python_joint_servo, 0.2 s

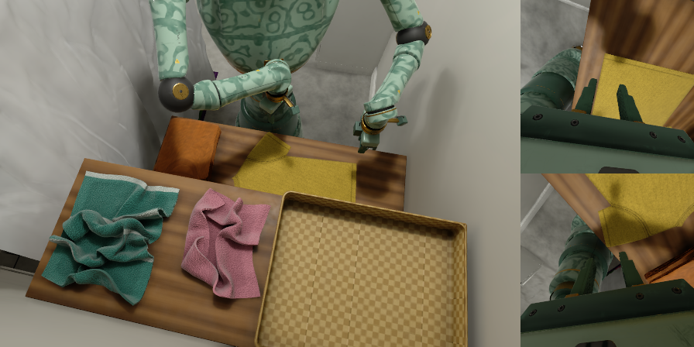R joints 66 10 -114 112 -152 91 41, 224 -2 181, 0 0 -100, 70 -72 0, 39. L joints 20 38 -36 105 81 -119 -26, 371 258 182, 0 1 -100, 97 -25 -1, 34. Torso joints 517. Base. Camera 838 -103 1202, -37 2 -93, 12 99 -3
right.servo_j([1.149, 0.166, -1.982, 1.956, -2.652, 1.592, 0.716])
right.gripper.move(0.039)
left.servo_j([0.343, 0.657, -0.634, 1.834, 1.418, -2.079, -0.456])
left.gripper.move(0.034)
torso.move(0.517)
base.move(0.000, 0.000, 0.000)

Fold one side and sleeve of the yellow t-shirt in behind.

right.servo_j([1.158, 0.164, -1.985, 1.965, -2.656, 1.596, 0.726])
left.servo_j([0.385, 0.702, -0.696, 1.846, 1.436, -2.029, -0.441])
torso.move(0.493)
